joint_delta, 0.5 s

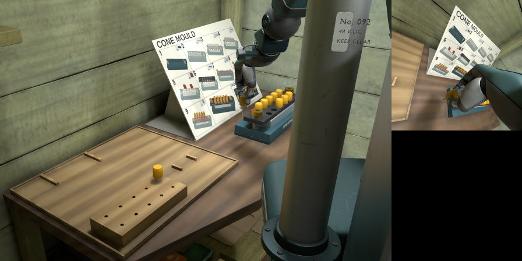R joints -25 18 123 2 0, 512 225 156, 0 0 -100, 91 42 0, 8, tips 15 30 124, 16 62 125, 7 45 63. Torso joints 624. Base. Camera -421 262 515, 89 8 -44, 10 -100 1

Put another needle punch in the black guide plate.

R606587342569493492t501512497i502488496m500500500 B500500500
